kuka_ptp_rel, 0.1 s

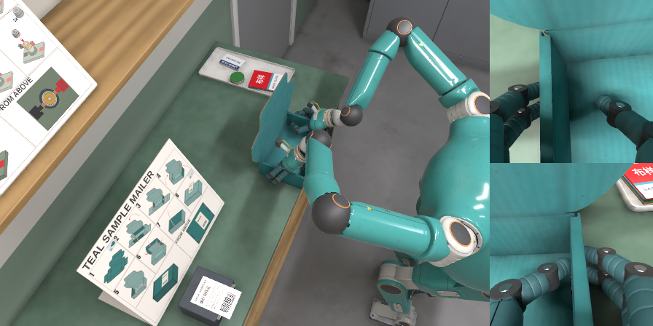R joints 145 59 -117 122 -137 69 23, 616 -121 26, 80 -6 -60, -5 -100 4, 7, tips 0 -8 142, 12 16 147, -12 16 146. L joints 145 56 -108 108 -102 67 -14, 600 94 25, 51 6 -86, -13 -98 -15, 52, tips 0 36 146, 12 -34 147, -12 -33 147. Torso joints 303. Base. Camera 338 827 1199, 26 -51 -82, -91 -41 -4

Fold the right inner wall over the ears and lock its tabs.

R: PTP_REL {A1 0.23, A2 -0.46, A3 -0.94, A4 0.28, A5 -1.34, A6 0.37, A7 1.44}
R: GRIP(0.0)
R: SET_thumb({thumb_x 0.0, thumb_y -1.2, thumb_z 1.5})
R: SET_index({index_x 0.0, index_y -2.4, index_z -0.3})
L: PTP_REL {A1 0.10, A2 0.03, A3 0.05, A4 -0.07, A5 0.12, A6 0.06, A7 -0.13}
L: GRIP(59.6)
SET_torso({t1 -1.0})
